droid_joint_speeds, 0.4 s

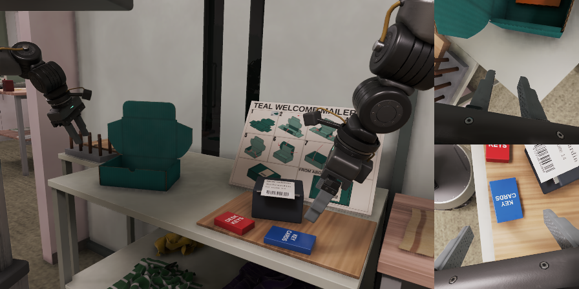R joints -15 91 -64 109 7 1 16, 204 -506 125, 29 33 -90, 94 -28 20, 102. L joints 34 33 -50 99 -62 -51 22, 526 190 143, 41 -18 -90, -91 2 -42, 34. Torso joints 945. Base. Camera -385 -404 350, 96 16 -22, 17 -99 3

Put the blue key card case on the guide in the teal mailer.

[0.24, -0.28, 0.22, -0.14, -0.69, -0.11, 0.12, 0.27, 0.00, -0.01, 0.00, -0.01, 0.00, 0.00, 0.00, 0.69, 0.000, 0.000, 0.000, 0.000]
